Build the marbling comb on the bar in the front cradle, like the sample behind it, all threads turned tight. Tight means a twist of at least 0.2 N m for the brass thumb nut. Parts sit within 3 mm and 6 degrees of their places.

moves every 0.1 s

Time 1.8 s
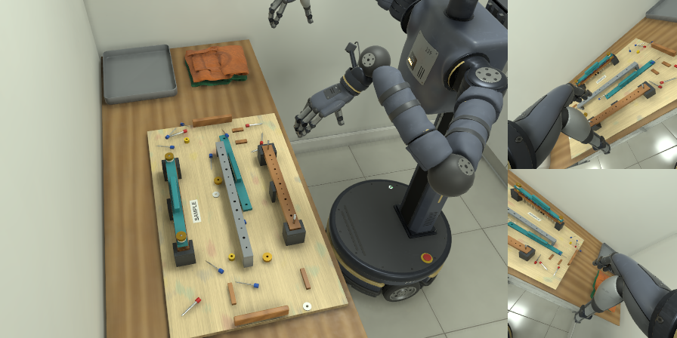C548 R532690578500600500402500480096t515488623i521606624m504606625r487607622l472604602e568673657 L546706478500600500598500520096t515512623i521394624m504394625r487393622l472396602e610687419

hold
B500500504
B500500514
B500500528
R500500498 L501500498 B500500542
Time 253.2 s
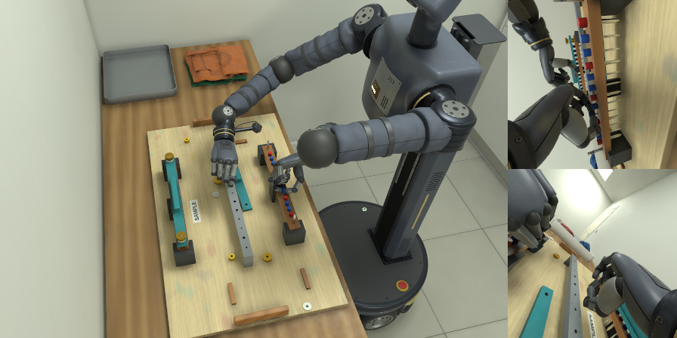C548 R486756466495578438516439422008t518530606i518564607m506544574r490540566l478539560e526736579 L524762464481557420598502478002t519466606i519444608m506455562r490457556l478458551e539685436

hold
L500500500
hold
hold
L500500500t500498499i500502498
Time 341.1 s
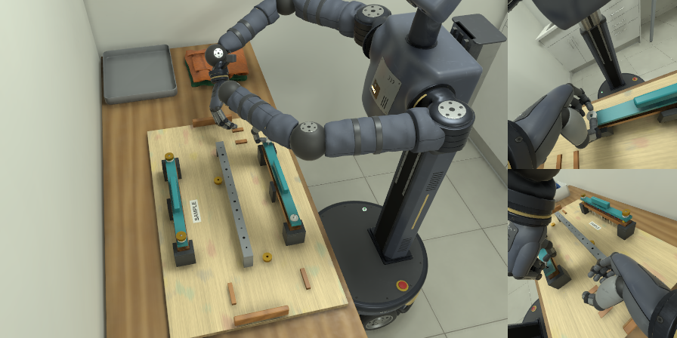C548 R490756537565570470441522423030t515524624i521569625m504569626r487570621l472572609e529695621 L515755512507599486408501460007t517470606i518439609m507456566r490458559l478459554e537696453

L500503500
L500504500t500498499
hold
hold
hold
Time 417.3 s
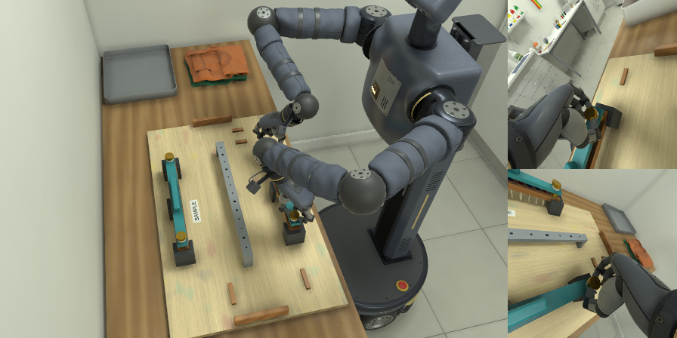C548 R515759513499600500417500555011t517528607i518563608m507545563r490543556l478541551e509686569 L532759441500600500413500550011t517471607i518437608m506455563r490458556l478458551e558681402

R500500500500500500500
hold
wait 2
Rt499502499i501495498 Lt499497499i501506497r500499500
R500500502500499500500t500501499i500498499 Lt500499499i501502499
R500500503t500499500i500501500 Lt500501500i500499500r500501500
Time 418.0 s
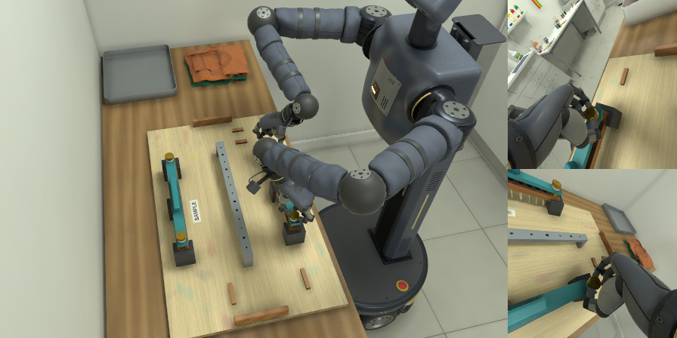C548 R515759513500600500417500555011t517528607i518563608m507545563r490543556l478541551e509686569 L532759441500600500413500550011t517472607i518437608m506455563r490457556l478458551e558681402

R500500503500499500500t500498500i500502500 Lt500502500i500498500r500501500
R500500502t499497500i500503500 Lt500504501i500497500
Rt498496500i499504500 Lt499505501i499496500
Lt499504500
Lt500501499i499497500m500501505r500501504l500501501
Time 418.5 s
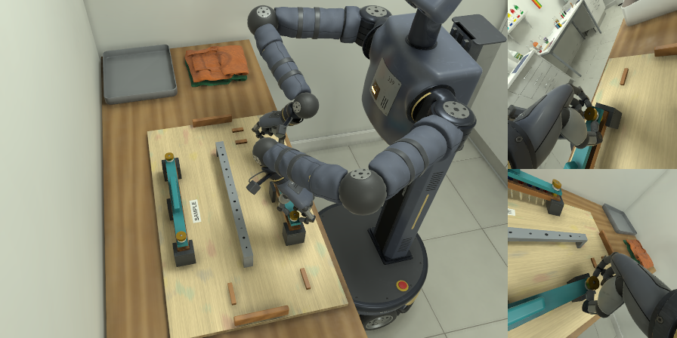C548 R515759513500600500416500554018t516523607i517568608m507545563r490543556l478541551e509685570 L532759441500600500413500550019t516477608i517432608m506455563r490458556l478458551e558681402

Rt501501500i500501500m500499505r500498504l500499502 Lt501499499m500502507l501502505
Ri500501500m500499506r500499504l500498505 Lm500502508r500501507l500502504
R500500500500498500500m500500506r500498507l500499504 L500500500500497500500i500500499m500500506l501501506
R500500500500486500500m500500506 L500500501500486500500m500499504r500500504
R499500500500472500500m500500506r500500504l501500502 L500500501500472500500m500499503r500500502l501501504
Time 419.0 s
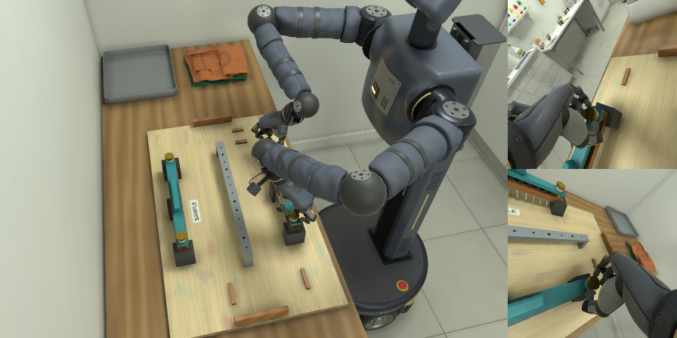C548 R515759513500600500412500547017t517524607i517569608m507544570r490540563l478540556e509685571 L532759441500600500409500542018t517476607i517430608m506457573r490460564l479460557e559682401

R499499500500458500500r500500502e504482531 L499500501500458500500r500500502l500500502e510505489
R499500500500449500500t500500499r500500502l500500502 L499500500500449500500r500500502
R499499500500444500500l500500502e513482551 L499499500500445500500l500500501e522505478
R500499500500443500500r500500501e517482553 L499500500501444500500
R500499500499443500500r500500501e520479548 L499500500501443500500
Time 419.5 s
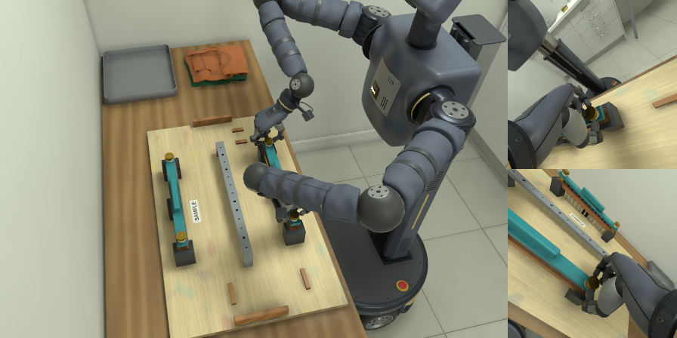C548 R514759513500600501409500459017t517524606i517569608m507544574r490541565l478540558e514675593 L531759441500600500411500454018t517476607i517430607m506456574r490460566l478461560e568685393

R500500499499444499500l500500501 L499500499500444500500
R500500499499447499500 L500500499500448500500
R501500498499450500500e508455487 L500500499501451501500e540498479
R500499499499462500500l501499501e504456474 L500500499501462501500
R498498500500478500500e502476481 L500499499501478501500
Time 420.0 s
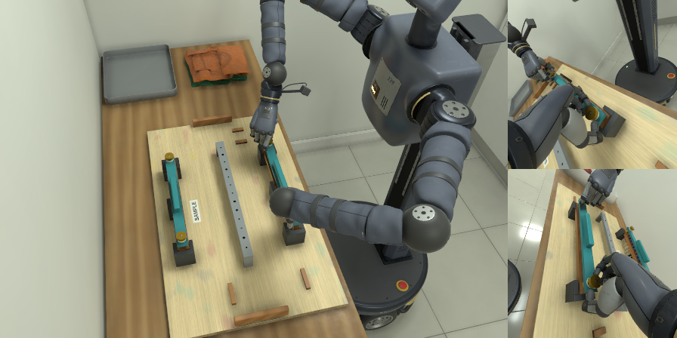C548 R515759513500600500477500403017t517524606i517569608m507544574r490541566l478539559e520657596 L531759441500600500482500402018t517476607i517430607m506456574r490460566l478461560e587685382

R498499500500488500500e501492492 L500500500500488500500
R498500501499490500500e500498497 L500500501500490500500
R499500501499490500500 L500500501500490500500
R500500499500490500500e498509506 L500500500500490501500
R501500498500490500500e498516510 L501500499500491500500
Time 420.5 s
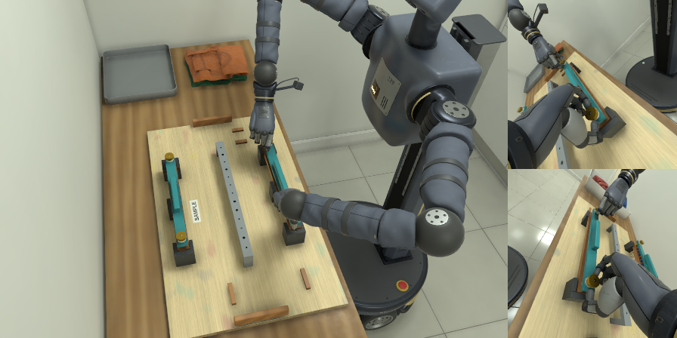C548 R514759513500600500497500400017t517524606i517569608m507544574r490540566l479539560e520657595 L531759441500600500504500400018t517476607i517430607m506456574r490460566l478461560e593685380

R501500499500489500500 L501500499500491500500
R500500501500490500500 L500500500500490500500
R500500501500490500500 L499499501500490500500
R500500500500490500500 L500499500500490500500
R501500499500486500500 L500500499500486500500
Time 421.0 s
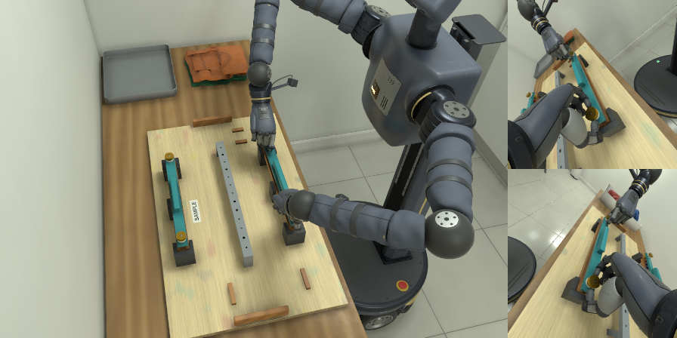C548 R514759512500600500516500401017t517524606i517569608m507544574r490540566l479539560e519669602 L531759441500600500522500402018t517476607i517430607m506456574r490460566l478461560e597684379

R501500499500477500500 L500501498500477500500e514493497
R501500500500468500500e494537499 L500500499500469500500
R500500500500465500500 L501499500500466500500
R500500500500467500500 L501500500500467500500e517500496
R501500499500469500500 L501500499500468500500
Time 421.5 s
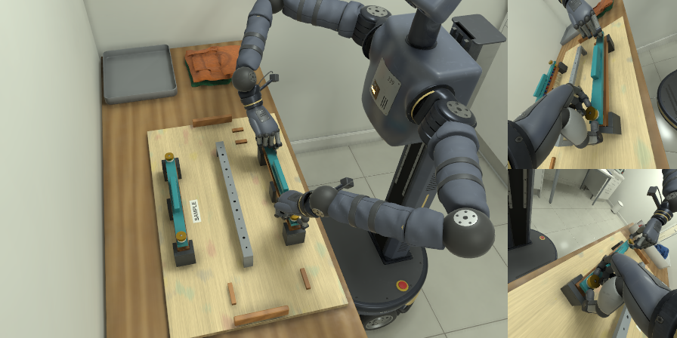C548 R514759512500600500560500420017t517524606i517569608m507544574r490540566l479539560e516684600 L531759440500600500564500423018t517476607i517430607m506456574r490460566l478461560e605682377

R501500499500470500500 L501500499500469500500
R501500500500468500500e491505475 L500500500500468500500e502503499
R501500501500466500500 L500500500500466500500
R501500500500465501500 L499500499500464501500
R501501500501461501500e492499466 L500500499500460501500
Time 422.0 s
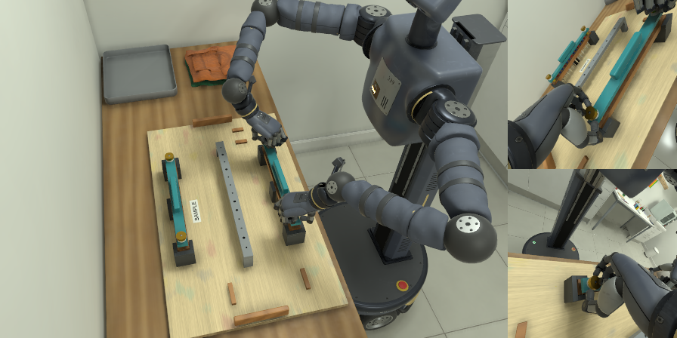C548 R515759512500600499597500474017t517524606i517569608m507544574r490540566l479539560e511687586 L532759440501600500598499479018t517476607i517430607m506456574r490460566l478461560e606685377

R501500500501454501500 L500499499500454500500
R501500500500449500500 L500499500500448500500
R501501500500446500500e497490457 L500500501500444500500
R500500501501447500500 L500500501499446500500e442510524
R500499501501455501500 L501500500499454500500
